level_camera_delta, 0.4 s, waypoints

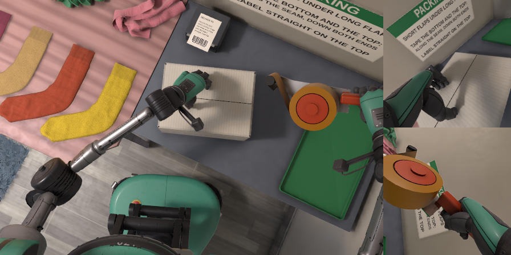R 416 827 178, 34 80 50, -36 -38 85, 0, tips 38 73 95, 19 34 99, 6 30 77, -8 26 75, -19 26 79. L 11 1049 224, 10 99 -5, -61 3 -79, 60, tips 15 -9 124, 21 -84 126, 4 -84 125, -12 -85 122, -27 -84 111. Base. Camera 1199, -1 99 12, 100 1 0

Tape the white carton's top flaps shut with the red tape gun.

R491495522517473485500t497511488i499499498m500501497r500500496l501499498 L498508499500500500501t499500500i500499500m500497502r500500500l499497499 B500500500
